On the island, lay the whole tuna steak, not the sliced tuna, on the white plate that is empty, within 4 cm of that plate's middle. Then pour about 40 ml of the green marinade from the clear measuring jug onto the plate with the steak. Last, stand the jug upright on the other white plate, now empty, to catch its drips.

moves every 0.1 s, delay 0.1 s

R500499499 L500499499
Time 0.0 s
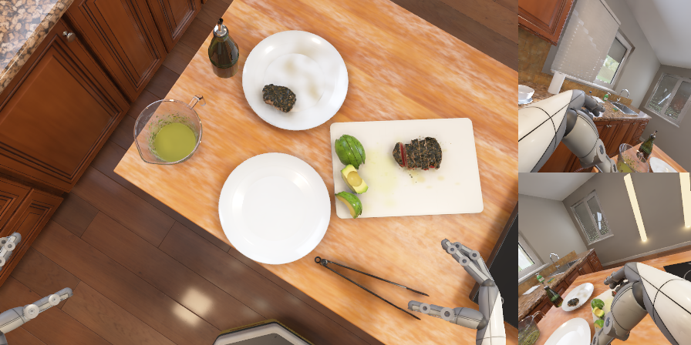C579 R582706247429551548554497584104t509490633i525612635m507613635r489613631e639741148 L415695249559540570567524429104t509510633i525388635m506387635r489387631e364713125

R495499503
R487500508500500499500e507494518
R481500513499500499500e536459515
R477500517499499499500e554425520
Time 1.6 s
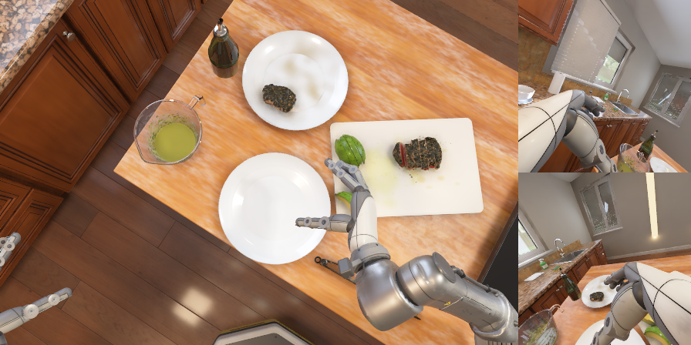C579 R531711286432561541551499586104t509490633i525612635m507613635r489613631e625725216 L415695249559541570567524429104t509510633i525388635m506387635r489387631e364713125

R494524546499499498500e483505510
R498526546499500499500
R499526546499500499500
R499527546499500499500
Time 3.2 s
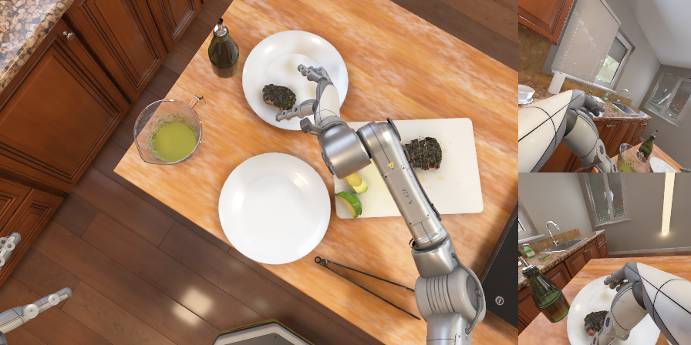C579 R524744346436569535548500588104t509490633i525612635m507613635r489613631e597723236 L415695249559540570567524429104t509510633i525388635m506387635r489387631e364713125

hold
Rr500498500
Rr499474500
Ri501500500r499442481
Rr500438454
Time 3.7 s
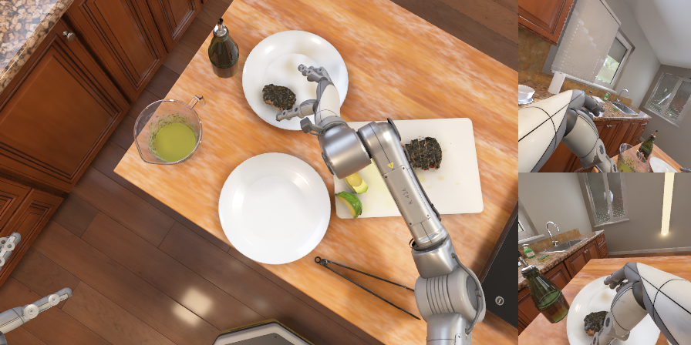C579 R524744346436568535548500588104t509490633i525612635m507613635r488605632e597723236 L415695249559540570567524429104t509510633i525388635m506387635r489387631e364713125

Rr501464447
Rr502489465
hold
Rr501500493
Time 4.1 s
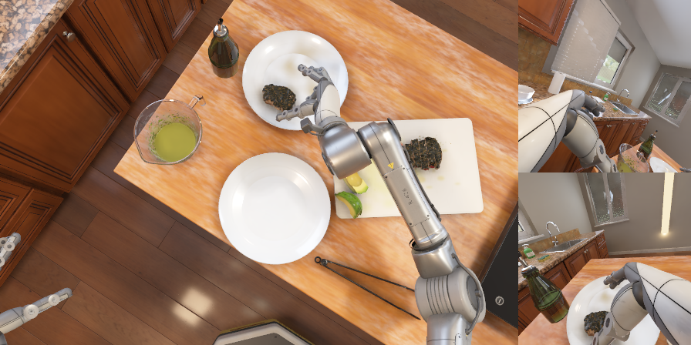C579 R524744346436568535548500588104t509490633i526612635m507613635r489544578e597723236 L415695249559540570567524429104t509510633i525388635m506387635r489387631e364713125

R500501500500500501500t501504501i500497501m500498500r500500496
R496508502497500502500t500503501i500498501m500499500
R492516505495500504500t500507502i500497501m500497501r500500498
R490520507494500505500t500501500i500501500m500498500r500500499
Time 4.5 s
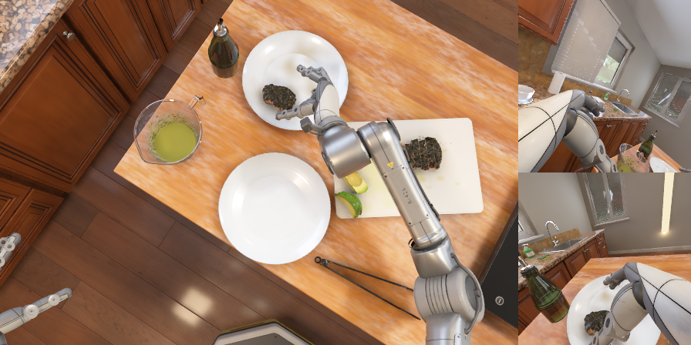C579 R524746346435568534548502588102t509493634i526610636m507612635r489543572e596723236 L415695249559540570567524429104t509510633i525388635m506387635r489387631e364713125

R490520507495501504500t501504500i500498500m500495500
R492517505496501503500t501505499i500495499m500493499r500500501
R495515502497500502500t501508499i500493499m500491500
R498512501t501509500i500495499m500490500
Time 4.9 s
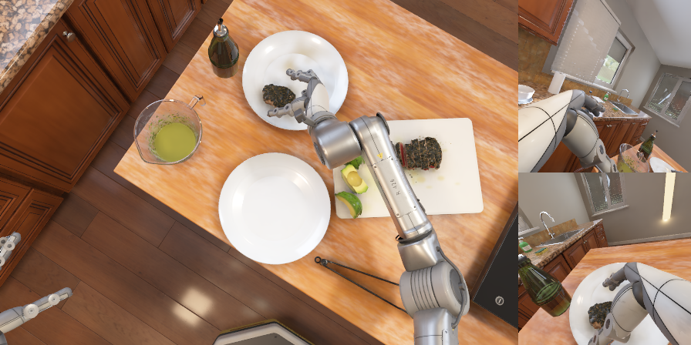C579 R519755349431567529548512587091t510498634i526605637m506606635r489543571e589724238 L415695249559541570567524429104t509510633i525388635m506387635r489387631e364713125

R498512500499500501500t501503500i500494499m500495500
R499512500t501503500i500496500m500495500
R500511500i500496500
R500509500t500503500i500499500
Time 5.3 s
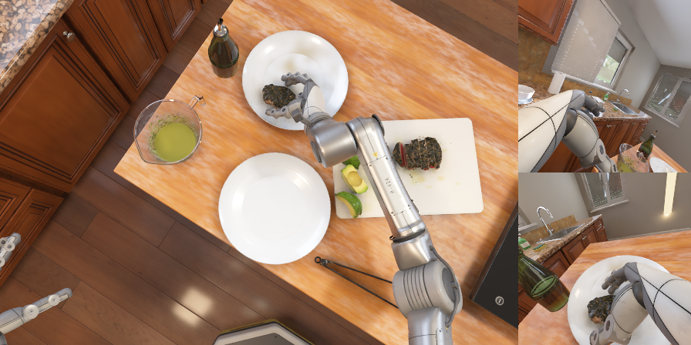C579 R518760350430566527548514587075t511505634i525597635m506597635r489543571e587724238 L415695249559540570567524429104t509510633i525388635m506387635r489387631e364713125

R500508499t500506500i500497500m500496500r500500497
Rt500501500i500501500m500499500r499500500
R500503498t500498500i500499500m500501500r500500501
Rt499496500
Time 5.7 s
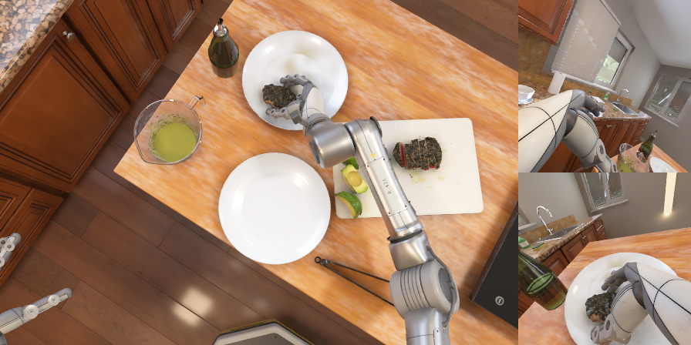C579 R518763350430566528548514587068t512510634i525595636m507594635r489543570e586725238 L415695249559540570567524429104t509510633i525388635m506387635r489387631e364713125

Rt500501500m499498500
Rt501505500i500496500m499495500
Rt501508500i500493500m500491500
Rt502510500i500490500m499489500
Rt502510500i500489500m499488500
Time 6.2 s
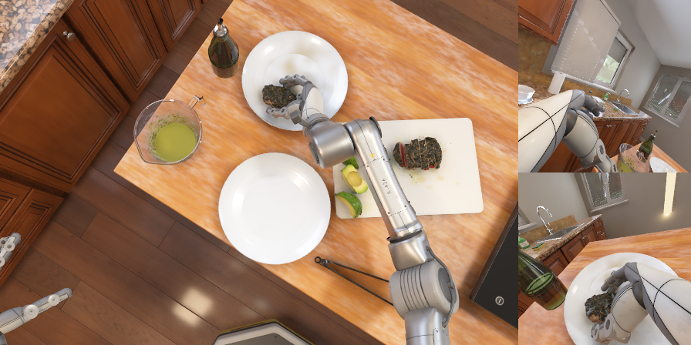C579 R518763350431566528548514587060t513514634i525591636m508591635r489543572e585725238 L415695249559540570567524429104t509510633i525388635m506387635r489387631e364713125

Rt500503500i500489500m499490500
Rt500502500i500495500m499495500
Rt500503500i500497500m499500500
hold
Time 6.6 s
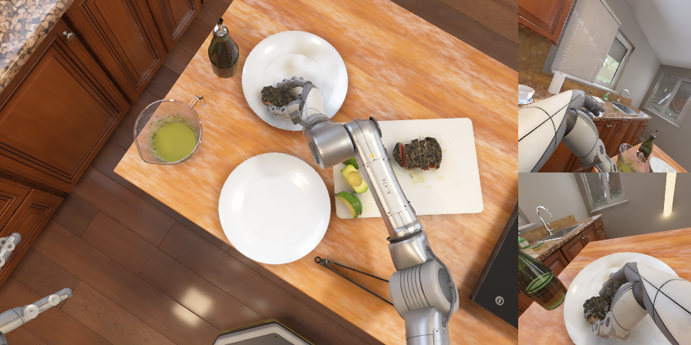C579 R518764350431566528548514587045t514520634i525579636m507583635r489543572e585725238 L415695249559540570567524429104t509510633i525388635m506387635r489387631e364713125

Rt500501500m499499500
Rt500505499i500496499m499495499r500500498
Rt500507499r500500497
Rt500506499i500496499r500500497
Rt500505499r500500497
Rt500505499r500500497
Rt500505499r500500497
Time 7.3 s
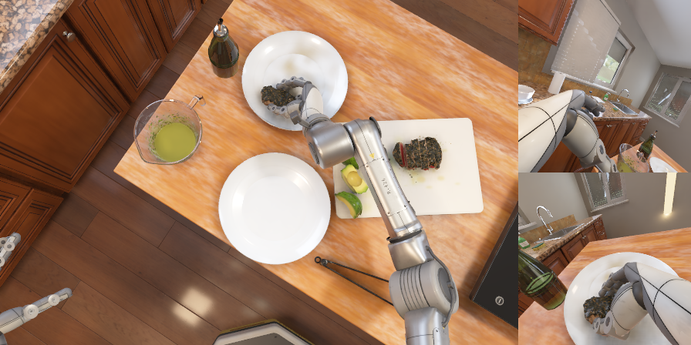C579 R518764350430566528548514587040t514523634i526577635m507583635r489544568e585725238 L415695249559540570567524429104t509510633i525388635m506387635r489387631e364713125

Rr500500497
R501499498t500504500r500501497
R501494498e497501500
R501486499m500495500r500501499
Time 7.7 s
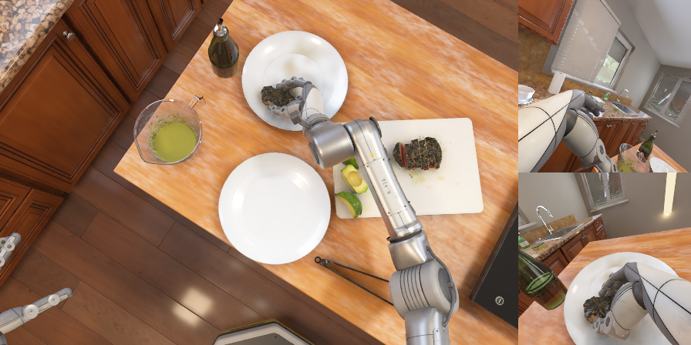C579 R518763350431566528548514587040t514523634i526576635m507583635r489544564e586725238 L415695249559540570567524429104t509510633i525388635m506387635r489387631e364713125

R500477499t500505499i499497500r500501499
R500470499t500506499
R501470498t500506499i500497500m500495499
R502474498t500506499
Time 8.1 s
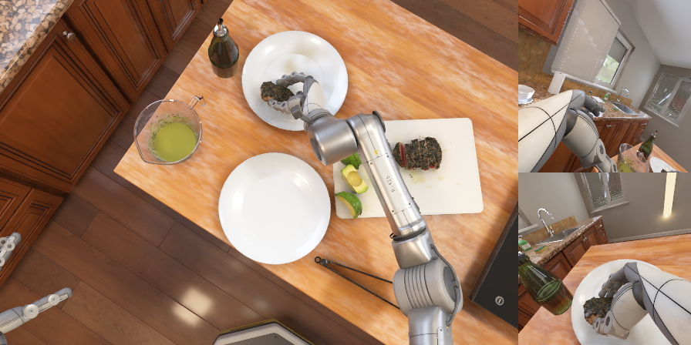C579 R517754350431566528548514587039t514523634i525575635m507581636r489545562e587723239 L415695249559540570567524429104t509510633i525388635m506387635r489387631e364713125

R501485499t500506499
Rt500507499m500495499
R501499499t500507499
Rt500507499i499498500
Rt500507499
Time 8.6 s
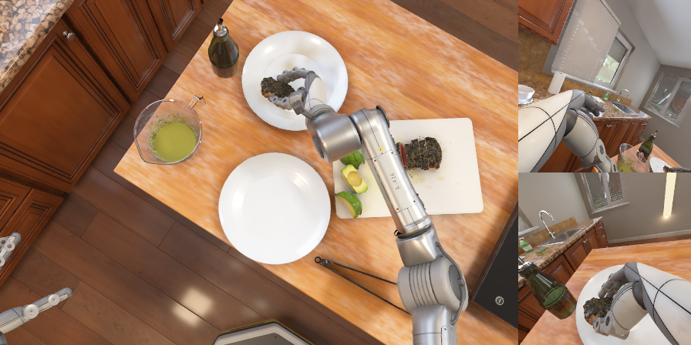C579 R517749350430566528548514587037t514524634i526574635m507580635r489545562e588721240 L415695249559541569567524429104t509510633i525388635m506387635r489387631e364713125

R501498495501500500500t500507499i500497500
R499497483502498500500t500506499
R497497469504496500500t500505499i500498499r500500501e516517484
R496496456506494500500t500504499r500500502e522522477
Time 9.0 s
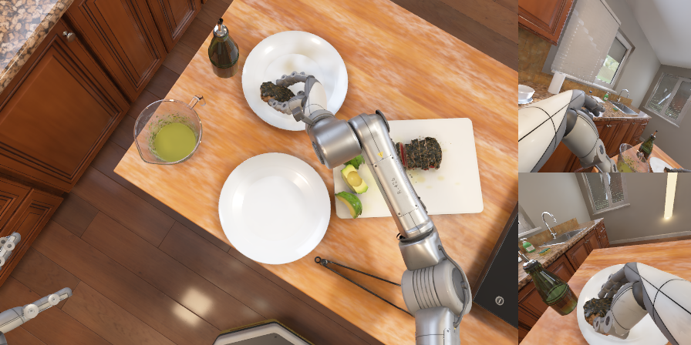C579 R517749346430566528547512588036t514524634i526573636m507580635r489545562e591722239 L415695249559540569567524429104t509510633i525388635m506387635r489387631e364713125

R495495449506493500500i500499500m500496500r500499503e525522474
R494495446506493500500r500499503
R494497445506492499500t501507499i500498500m500495499r500499501
R496499444504492499500t501506499
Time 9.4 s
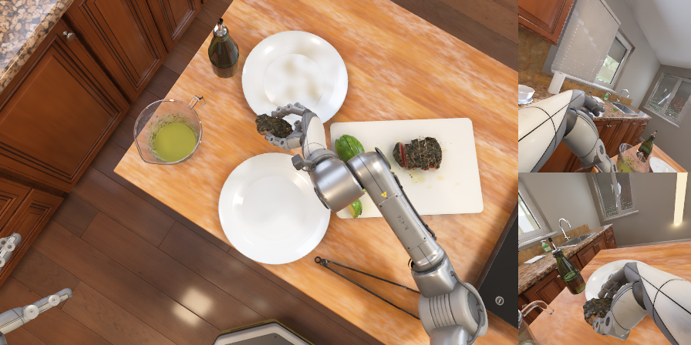C579 R515747325428564528539503592037t514523634i526573636m507580636r489544566e601732228 L415695249559540569567524429104t509510633i525388635m506387635r489387631e364713124

R498502444502492499500i499499500m500496499
R500505446500492498500t500504500m500497499e521509476
R501506448499492497500r500500501e519507478
R502506452498493497500i500500499r500500502
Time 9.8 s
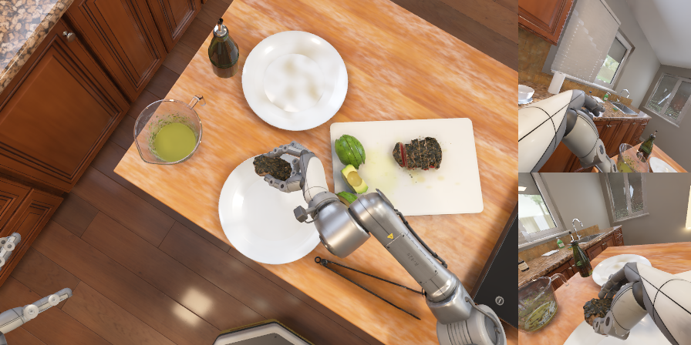C579 R514748302428565522529500596038t514522634i525573636m507580636r489544565e612736217 L415695249559540569567524429104t509510633i525388635m506387635r489387631e364713125

R502508458498494498500t501504499
R501513467499495499500r500500502
R501517476499497499500i500499500
R501519487t501507499i500498500m500496499
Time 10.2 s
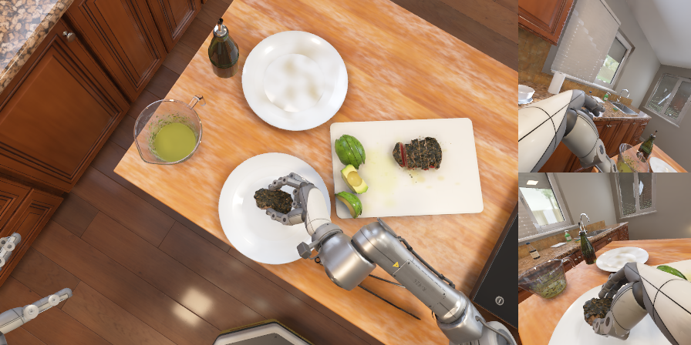C579 R515753286428568516522500598038t514522634i525573635m507580636r489544568e619738209 L415695249559540570567524429104t509510633i525388635m506387635r489387631e364713125

R500518495t501509499i500497500m500495499r500500498
R500516498499499500500t501509499r500500497
R501512499t501508499
R502510499t500506499r500501498
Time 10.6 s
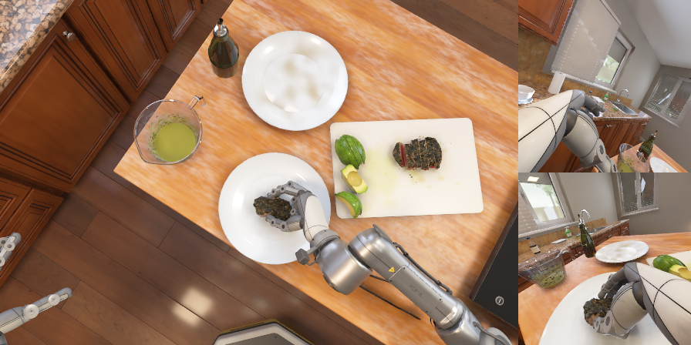C579 R515761284428568515521501598036t514524634i526572635m507580636r489544566e619741205 L415695249559541570567524429104t509510633i525388635m506387635r489387631e364713125

R501508499t500505499i500499500m500496499
Rt499498500i500506501m500502500r500500501
Rt498489500i500517501m500511500r500499505
Rt497483500i500522500m500515500r500499506
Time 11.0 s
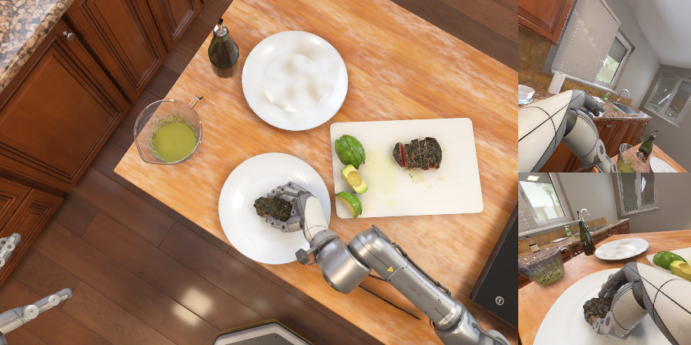C579 R515763284428568514521501598042t514521634i526576636m507582636r489545566e619742204 L415695249559540570567524429104t509510633i525388635m506387635r489387631e364713125

Rt498485499i500517499m500513499r500499505
hold
R501499499501500500500t500497500m500502500
hold
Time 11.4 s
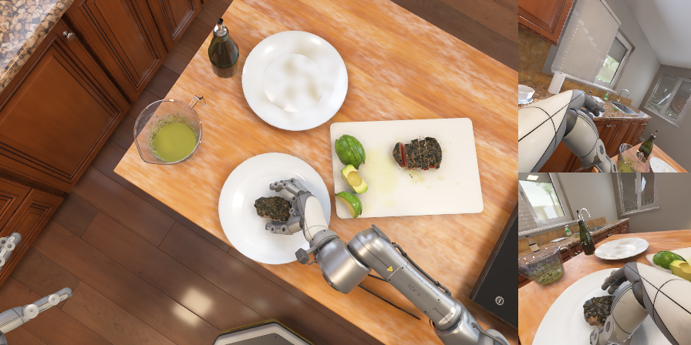C579 R515764284428568514521501598075t511505633i526596635m507597635r490543571e619742204 L415695249559540570567524429104t509510633i525388635m506387635r489387631e364713125

hold
R500499499
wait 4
R501499499
R502498499
hold
R501499498
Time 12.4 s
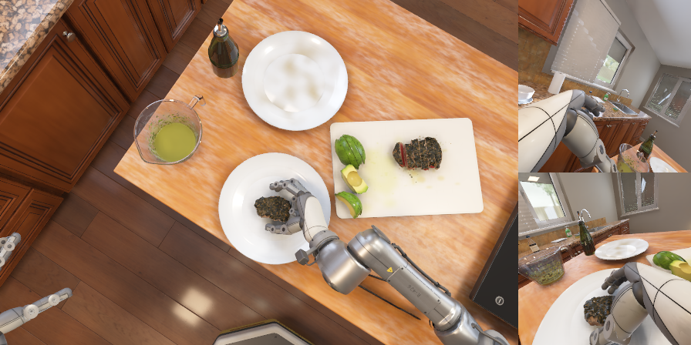C579 R515763284428568515521500598075t511505634i526596635m507597636r490543572e619742204 L415695249559540570567524429104t509510633i525388635m506387635r489387631e364713125

hold
hold
R501488499
R502476499
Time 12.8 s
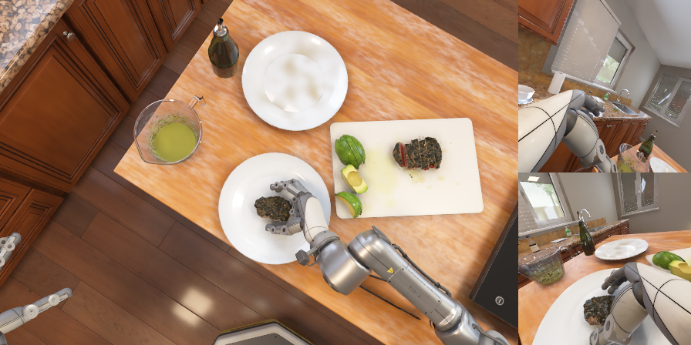C579 R515763283428568515521500598075t511505634i526596635m507597636r490543572e619742204 L415695249559540570567524429104t509510633i525388635m506387635r489387631e364713125

R504470499e503491509
R506470498e504491508
R506472498
R505476498
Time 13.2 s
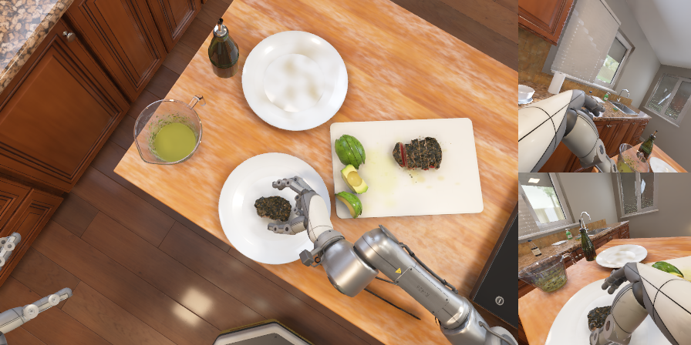C579 R516753283428568515521500598075t511505634i526596635m507597636r490543572e621738207 L415695249559540570567524429104t509510633i525388635m506387635r489387631e364713125

R504486499
hold
hold
hold
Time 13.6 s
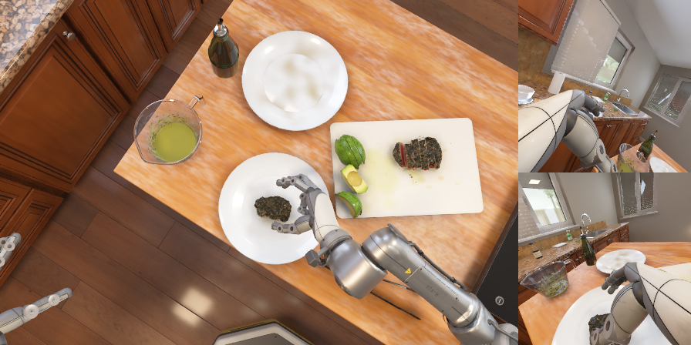C579 R518746283428568515521500598075t511505634i526596635m507597636r490543572e623735209 L415695249559540570567524429104t509510633i525388635m506387635r489387631e364713125

R500499498
R498498497499500502500
R494497496497501506500e498500502
R490495495495501510500e497500503
R486493493492501513500e496500504
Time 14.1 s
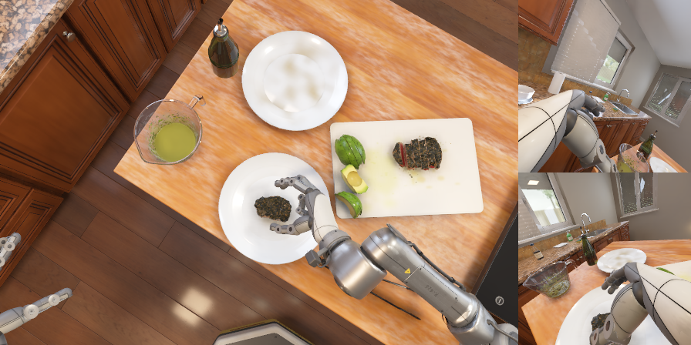C579 R516746282426566514521503598075t511505634i526596635m507597636r490543572e622736209 L415695249559540570567524429104t509510633i525388635m506387635r489387631e364713125

R482490491489502517500e496500505
R479488490487503521500e495499505
R477485489484503524500e495499505
R476481488480503527500e494499506
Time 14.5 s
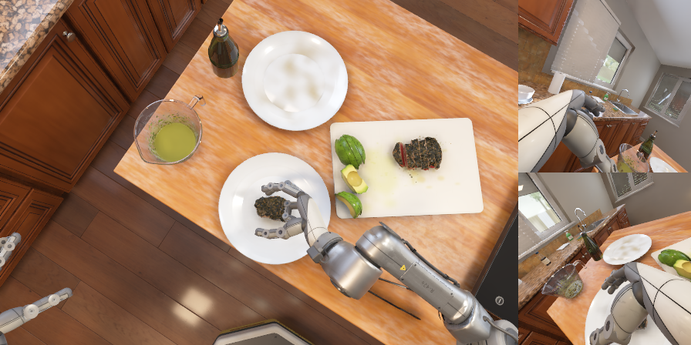C579 R508741279413548508521523595075t511505634i526596635m507597636r490543572e621736210 L415695249559540570567524429104t509510633i525388635m506387635r489387631e364713125

R475479487476504530500e494500507
R475476488473505532500e493500508
R477474490468505533500e492499509
R479472492464505535500e492498509
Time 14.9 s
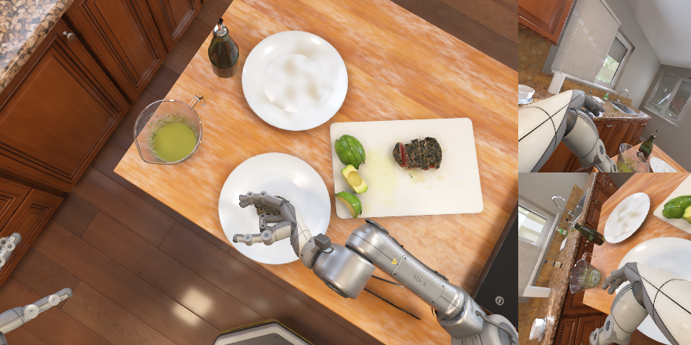C579 R497731274401509504509561579075t511505634i526596635m507597636r490543572e618736213 L415695249559540570567524429104t509510633i525388635m506387635r489387631e364713125

R481471494460505536500e492498509
R484472498456505536500e491498509
R487473502452505536500e490498510
R489476506449505536500e490498510
